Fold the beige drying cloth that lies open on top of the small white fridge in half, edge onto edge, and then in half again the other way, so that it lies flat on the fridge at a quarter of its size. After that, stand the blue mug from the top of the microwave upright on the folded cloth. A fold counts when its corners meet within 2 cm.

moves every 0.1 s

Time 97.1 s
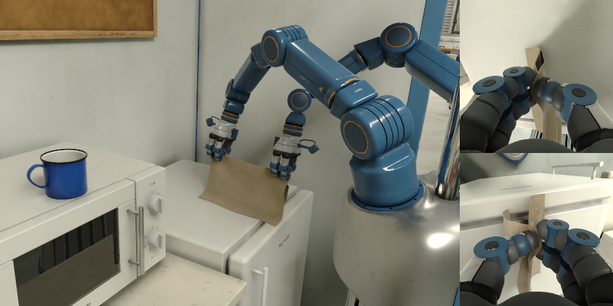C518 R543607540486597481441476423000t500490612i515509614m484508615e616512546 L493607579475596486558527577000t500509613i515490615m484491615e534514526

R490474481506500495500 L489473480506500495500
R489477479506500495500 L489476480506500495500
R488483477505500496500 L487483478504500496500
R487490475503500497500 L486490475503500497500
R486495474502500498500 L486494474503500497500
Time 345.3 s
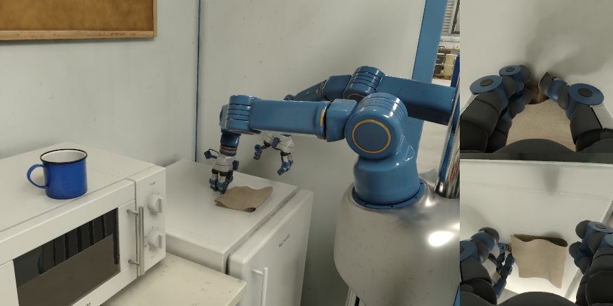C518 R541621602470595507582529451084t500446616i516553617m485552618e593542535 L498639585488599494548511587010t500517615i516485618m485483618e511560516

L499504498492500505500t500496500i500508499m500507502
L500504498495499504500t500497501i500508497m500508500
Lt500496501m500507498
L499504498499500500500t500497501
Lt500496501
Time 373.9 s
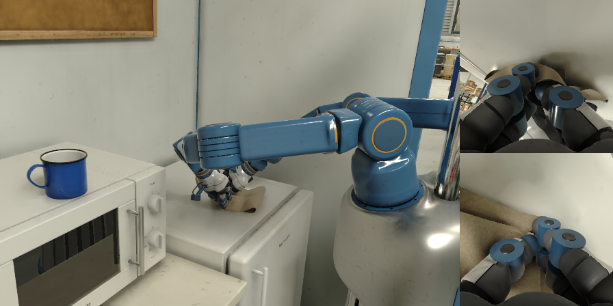C518 R498638575433572518479458589000t500498614i517504618m484506619e593558536 L499635548547583529422523558000t500505617i518494619m483492619e496566462

Rt500510492
Rt500511492i498489493m501487492
hold
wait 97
R502502500504496498500 L500500501499500500500
R503502502508493497500 L501500502
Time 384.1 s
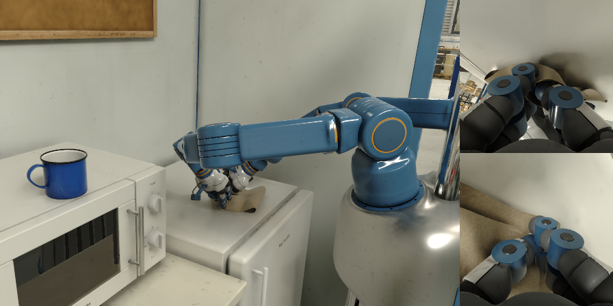C518 R498638575433572518475455586000t500499614i518501616m484505618e593558536 L499635549547584529422524558000t500505617i518494619m483492619e496566463

R503502504506497498500 L502499503498501500500
R504501505502502499500 L502499504498501501500
R505501505500504499500 L502500506497501501500
R506502506501505498500 L503500507496501500500
R506502507501506498500 L504500508495501500500
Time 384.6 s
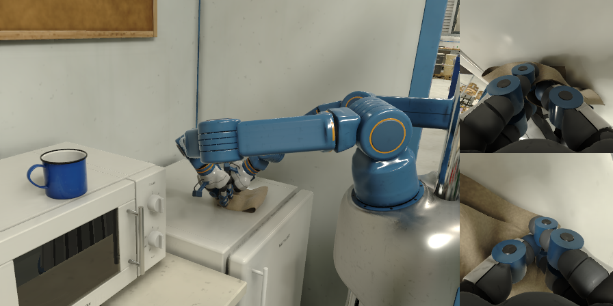C518 R500639577435573524477452585000t500500614i518501616m484505618e593556535 L500634551547585524423526558000t500505617i518494619m483492619e496565468

R506501508501507499500 L504500508495501501500
R506501508500507499500 L503500508495501501500e502501514
R506502508500507499500 L503499508496500501500
R506502508501507498500 L504500509496501501500
R506502508501506498500 L503500508496501501500
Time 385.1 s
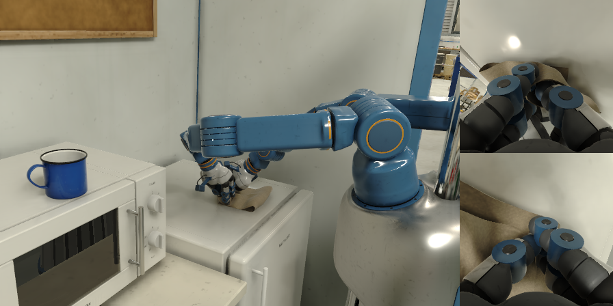C518 R503639582441574533488451586000t500500614i518501616m484505618e590555531 L502634556546587515424531557000t500505617i518494619m483492619e497564476

R505502507500506499500 L503500507496501500500
R505501507500506499500 L502500506496500500500
R504501505500504499500 L502500504498500500500
R503501503500503499500
R502501501
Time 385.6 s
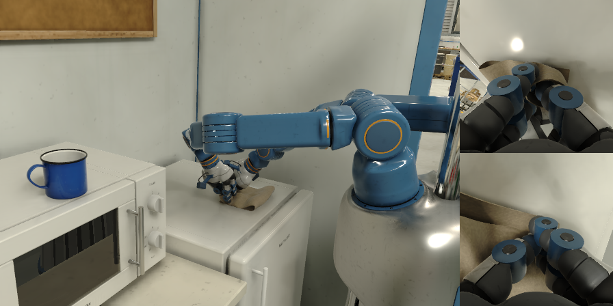C518 R505639585445574538494451587000t500500614i518501616m484505618e588556528 L503635559546588511424533556000t500505617i518494619m483492619e497564482

hold
hold
hold
R501501500
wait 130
R501493500t500509493i498493495m501489493
R501484500t500496501i498506502m501502500
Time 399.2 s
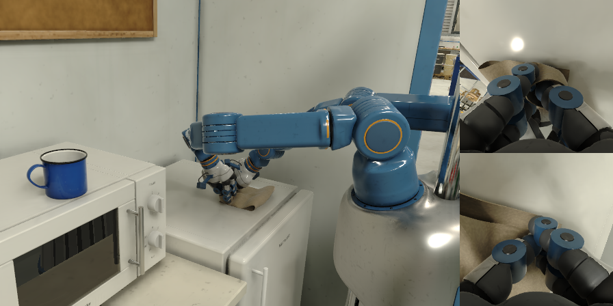C518 R505638585445575538494451587000t500500613i518501616m483505618e588555527 L503635559546588511424533556000t500505617i518494619m483492619e497564481

R503478501497502501500t500478505i498526505m502522503
R507477502493505501500t500461505i498541503m502538501
R511481505489507501500t500458502i498540500m502538499
R513486505486508501500t500470500i498529499m501530499
R514490506485509501500t500483497i498517497m501516497
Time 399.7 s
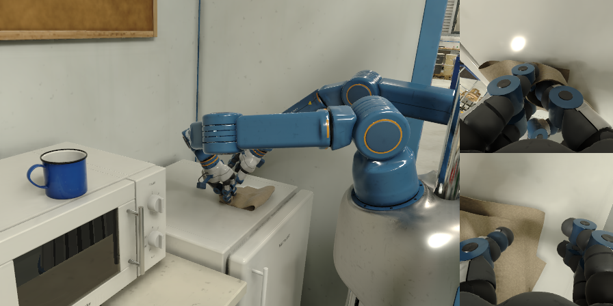C518 R510627587448580530505468595058t500459618i516539619m485540619e591543531 L503635559546588511424533556000t500505617i518494619m483492619e497564481

R514492506485509501500t500491497
R515494506485509502500t500495498i499504499
R515494505485509502500
R515493505485509501500i500501500
R515494505485509501500m500501500
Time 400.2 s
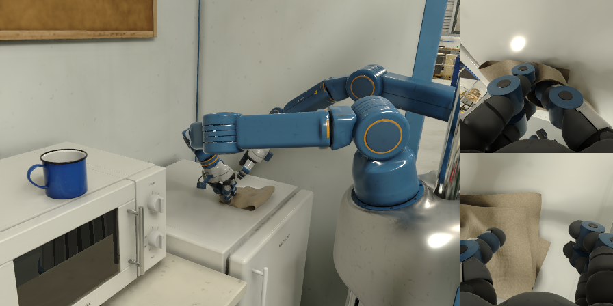C518 R518624591451586515522496597069t500453616i515545617m485545617e596539538 L503635559546588511424533556000t500505617i518494619m483492619e497564481

R514494506485510502500
R515494506485510502500
R515493505485509502500
R514493505485509501500
R514494506485509501500
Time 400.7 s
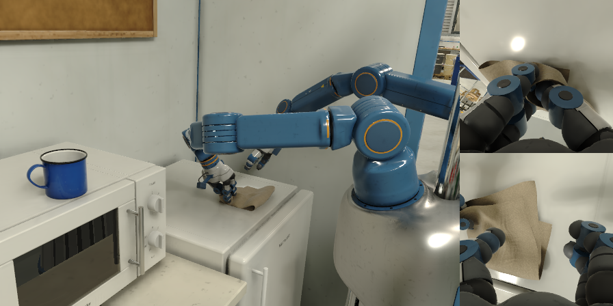C518 R526620594450587499539524589070t500453616i515545617m485545617e601538545 L503635559546588511424533556000t500505617i518494619m483492619e497564481

R514495505485508501500
R512496504488507502500
R508497503492505501500
R504498501496502500500
hold
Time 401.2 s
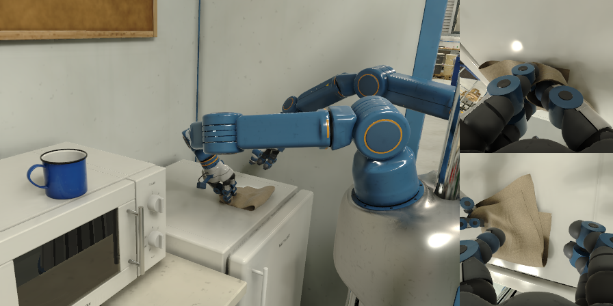C518 R531619596449585490547538580070t500453616i515545617m485545617e605540549 L503635559546588511424533556000t500505617i518494619m483492619e497564481

hold
R499508500497503502500t500503500i500497500m500497500
R499516501493507503500t500505500i500495500m500495500
R499520502492509503500t500505500
R498521502492509504500t500505500i500495500m500495500
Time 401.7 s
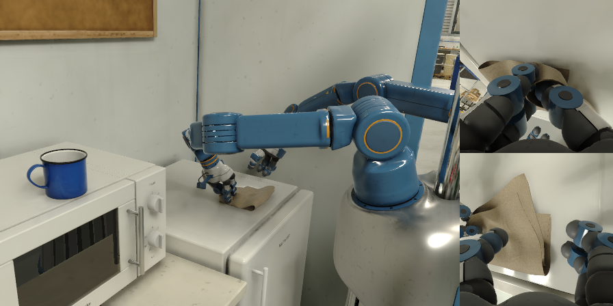C518 R530626597445582487553547571062t500457616i515541617m485541617e606546551 L503635559546588511424533556000t500505617i518494619m483492619e497564481

R498519501492508504500t500505500i500495500m500495500
R499515501494506503500t500505500i500495500m500495500
R499507501497503501500t500502500i500499500m500499500
R500502500499501500500t500506499i500495499m500495499
Rt500501500i500499500m500499500
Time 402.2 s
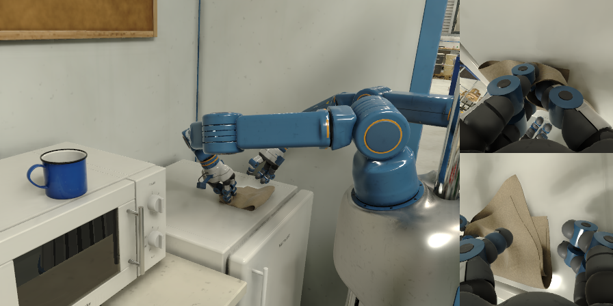C518 R529631597441579485557554562051t500463615i515536617m485536617e607555553 L503635559546588511424533556000t500505617i518494619m483492619e497564481

Rt500506499i500495499m500495499
Rt500500501i500499500m500500501
hold
R498495498503499500500t500497501i500502501
R493488497508497499500t500498500m500501500
R489483497513495498500 L500499500
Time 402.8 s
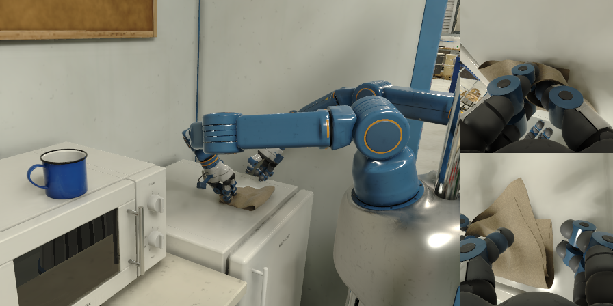C518 R528629597442580488555550566051t500463616i515536618m485536618e606551552 L503635559546588511424533556000t500505617i518494619m483492619e497564481

R487485496515495497500i500501500 L500500501
R485489494516494497500
R483494493516494497500 L501500501
R482499492516494497500
R482504491517494498500
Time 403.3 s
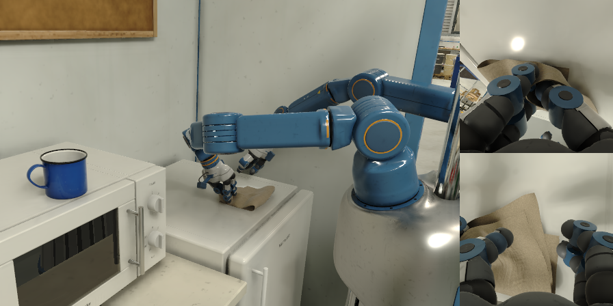C518 R519624593446584508547522585052t500462616i515537618m485536617e599542543 L503635559546588511424533556000t500505617i518494619m483492619e498564482

R481507491517494498500 L500500501
R481507490516494497500
R481508491516495497500 L501500501
R482512491516495498500
R485515493512496498500 L501500501
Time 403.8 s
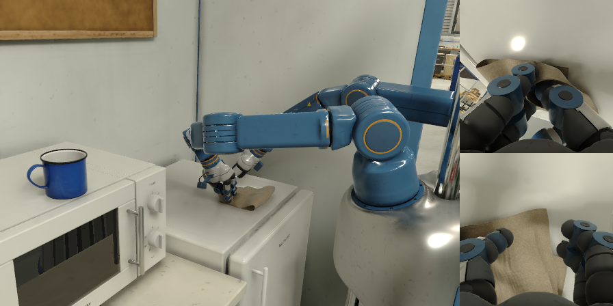C518 R509629588447580526539496592052t500462616i515537618m485536617e591547532 L503635560546588511424533556000t500505617i518494619m483492619e498564483

R491518496507497499500
R496518498504499500500 L500500501
R500514500 L500500501
R500510499500500500500 L501499501
R500509499
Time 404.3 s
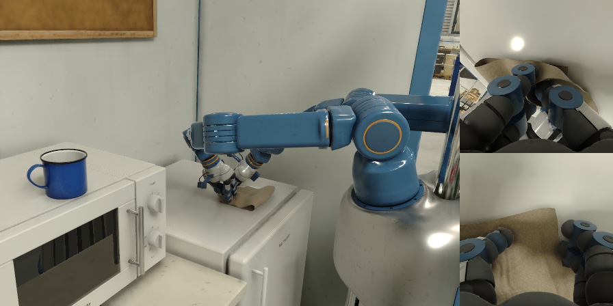C518 R507637587447579531537489592052t500462616i515537618m485536617e589556530 L503635560546588511424533556000t500505617i518494619m483492619e498564483

R500506500 L501500501
R501503500
L500500500
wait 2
Rm499500500
Rt500505500i500494500m499494500
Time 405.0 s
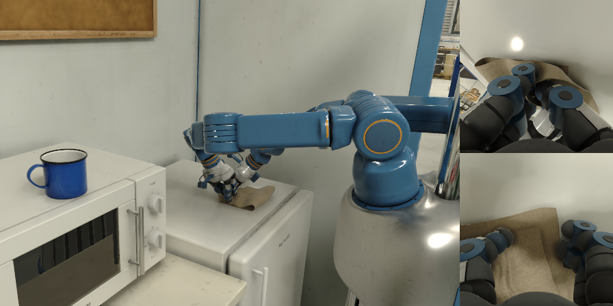C518 R507638587446579530537490592052t500462616i515537618m485536617e590557530 L503635561546588511424533556000t500505617i518494619m483492619e498564483

R501503500501499499500t500511500i500488500m499489500 L500500501
R501503500501498499500t500512500i500488500m499488500 L501500502
R501503499501498499500t500512500i500488500m499487500 L501500502
R501503499501498499500t500503499i500496499m499496499 L501500502
R500503499501498499500t500508497i500492497m498491497
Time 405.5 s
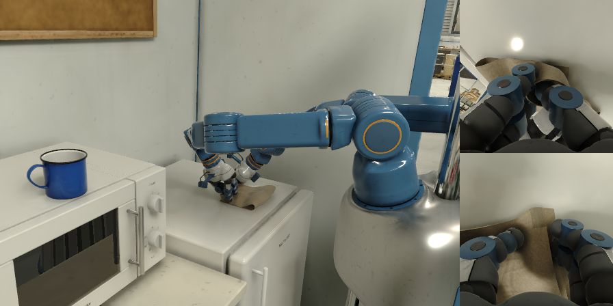C518 R507638587446578530534487593029t500474616i515524617m487526618e590557530 L504635562546588511424533556000t500505617i518494619m483492619e498565484

R500503499501498499500t500513494i500488495m498487495 L500500501
R501503499501498498500t500513494i500489495m498487495 L501500502
R501502499501498498500
R501501499502498499500t500505498i500495498 L501500501
R500501499502497499500t500502500i500498500m498497499 L501499501
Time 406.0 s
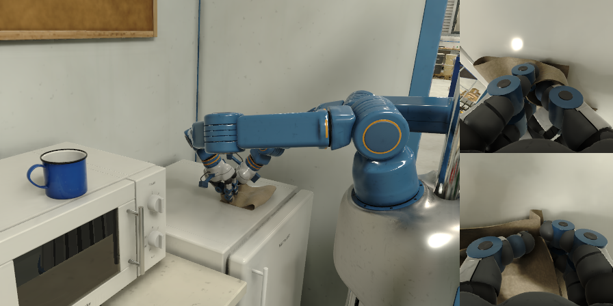C518 R507639587446579531530483594004t500487610i515513613m486514613e590557530 L504635562546588511424533556000t500505617i518494619m483492619e498565485

R500500499502497499500m499499500 L501499502
R500500500501497499500t500499501i500500501m499500501
R500500500t500498502i500501502m499501502
Rt500496503i500503502m499503502 L500500500
Rt500496503i500503502m499504503
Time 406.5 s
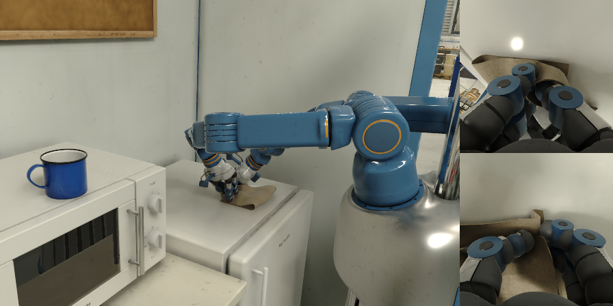C518 R507639587446579530526482595006t500485612i515514615m486513614e590558531 L504635563546588511424533556000t500505617i518494619m483492619e498565486

Rt500496503i500503502
Rt500496502i500503502m499504503
Rt500497502m499504503
hold
Rm499504502
Rt500499501m499502501 Lt500484488i497511494m502513493
R500502499501499499500t500503499i500496499m499499500 Lt500483487
R500501499502498499500t500508495i500492496m499494497 Li497513492m502514491
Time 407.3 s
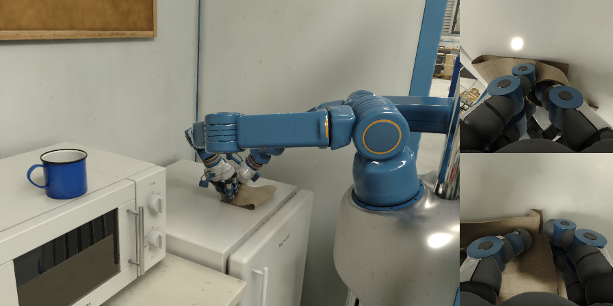C518 R507639587446579530525481595010t500483614i515515616m486516616e590557530 L504635563546588511424533556000t500505616i518494619m483492619e498565486

R501501499502497499500t500511493i500489494m499491495
R501500499502497499500
R500499499502497499500t500506497i500495497 Lm502515491
R500498499502497499500t500500501i500500501m499499500 Li497512493
R500499499502497499500t500495504i500505503m500503502 Lt500484488
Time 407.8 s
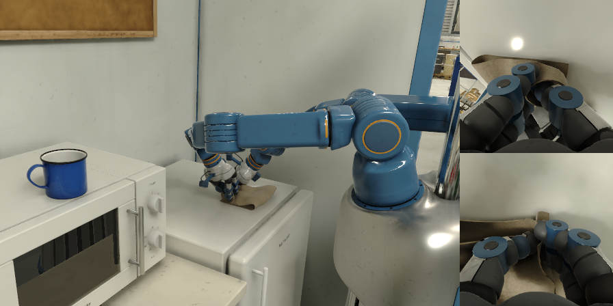C518 R507638586446579530519477595000t500491610i515507612m485510613e590556531 L504635563546588511424533556000t500505616i518495618m483491620e498565486

R500499499502497499500i500504503m500502502
Rt500497502
hold
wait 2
R500498500
R500496500 L500499500
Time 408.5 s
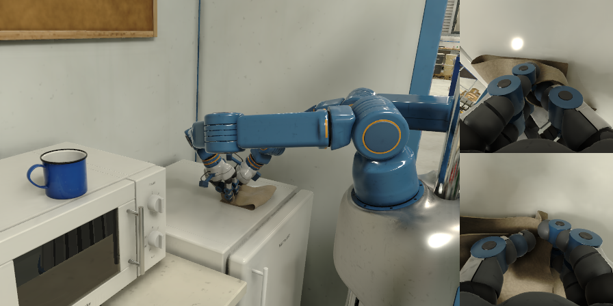C518 R507638586446579530517475595001t500488612i515511615m485512615e590555531 L504635563546588511424533556000t500505616i519495618m483491620e498565486

R500495499 L500498500
R500494499 L500497500
R500493500 L500496499
R500492500 L500495499
R500490500 L500495500
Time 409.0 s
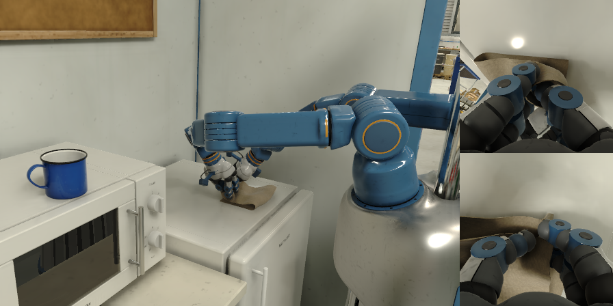C518 R507634586446579530517475595001t500488612i515511615m485512615e590552531 L504633563546588511424533556000t500505616i519495618m483491620e498564485

R500489499 L501494500
R501494499500500499500
R501497500
hold
hold
R500500500
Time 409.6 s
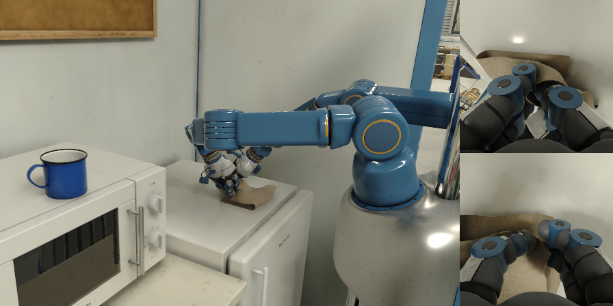C518 R507632586447579530517475595001t500488612i515511615m485512615e590549530 L504632563546588511424533556000t500505616i519495618m483491620e498563485

R500499500 L500499500
R504493500501502502500 L502494499500501500500
R509486499502504504500 L505489499500502500500
R512483498502505504500 L506486499500502500500
R512483498502505504500 L507486498500503500500
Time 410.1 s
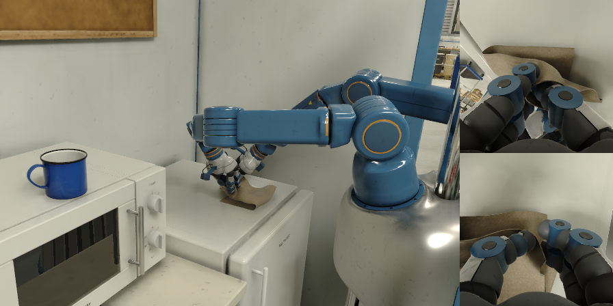C518 R510627586445576534523474594001t500488612i515511615m485512615e591540531 L506628563547588510425533558000t500505616i519495618m483491620e498561485

R513484497502505504500 L507486497500503500500
R514485497502505504500 L508487497500502500500
R515486496502505503500 L510486496500502500500
R516487494502505503500 L511486496500503500500
R517488494502504504500 L511487495
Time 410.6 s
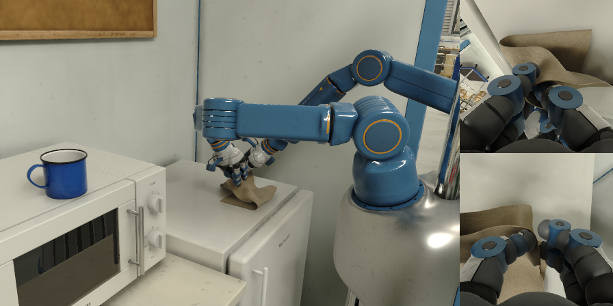C518 R518619584443570543534473590001t500488612i515511615m485512615e597526534 L511621561547588507428533561000t500505616i519495618m483491620e497555483

R518489494502504504500 L512488494500502500500
R518491493501504504500 L513489494500502499500
R518493491501504504500 L513490494500502499500
R519496491501504503500t500501500i500499500m500499500 L512491494500502500500
R519498491501502502500t500502499i500498499m500498499 L512492494500502500500
